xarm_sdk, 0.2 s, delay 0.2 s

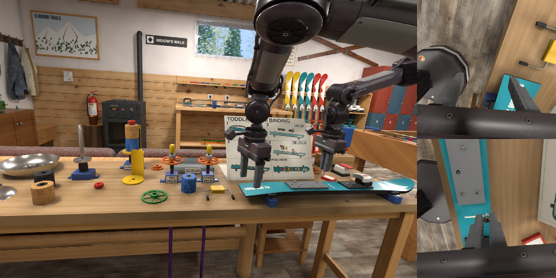R 446 -46 111, 0 0 -100, 94 -34 0, 9. L 449 327 124, 0 0 -100, 99 -13 0, 68. Base. Camera -4 725 385, 85 -46 -24, -46 -88 6
right.set_servo_cartesian([446.4, -45.5, 111.0, -179.8, 0.1, 70.3])
right.set_gripper_position(71)
left.set_servo_cartesian([448.8, 326.7, 123.7, -179.9, 0.1, 82.6])
left.set_gripper_position(524)
base.move(0.0, 0.0, 0.0)

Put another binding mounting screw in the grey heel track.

right.set_servo_cartesian([448.9, 53.9, 104.7, -179.8, -0.2, 70.3])
right.set_gripper_position(2)
left.set_servo_cartesian([449.0, 326.3, 124.0, -180.0, 0.1, 82.6])
